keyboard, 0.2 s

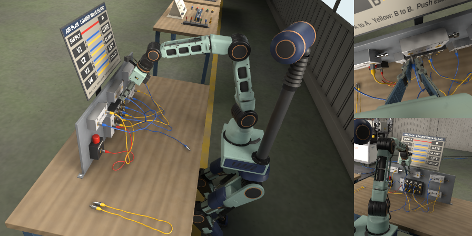R -179 709 1118, -47 88 9, 16 -1 99, 12. Base. Camera 955, 6 59 81, 99 -11 0

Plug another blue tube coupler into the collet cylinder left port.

> a2 f1 x12
